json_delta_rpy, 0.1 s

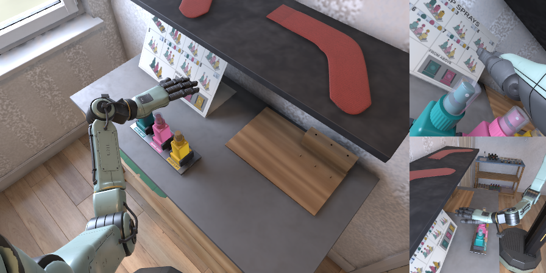R 475 509 113, 46 0 -89, 89 0 46, 34, tips 69 124 89, 34 172 116, 6 183 122, -23 173 117. Base. Camera 237 -91 888, 30 46 -83, 83 -56 -1

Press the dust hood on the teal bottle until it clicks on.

{"arm": {"position": {"x": -3.7, "y": 21.4, "z": -1.4}}}
